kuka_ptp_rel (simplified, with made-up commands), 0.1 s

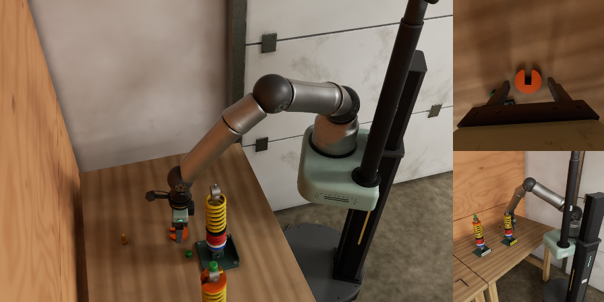R joints -56 55 -23 93 30 33 -1, 490 366 30, 9 3 -100, 32 -95 0, 80. Torso joints 534. Base. Camera 157 1212 1168, 15 -73 -67, -98 -21 0

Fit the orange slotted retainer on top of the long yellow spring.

PTP_REL {A1 0.17, A2 0.40, A3 0.25, A4 -0.08, A5 0.11, A6 -0.39, A7 -0.09}
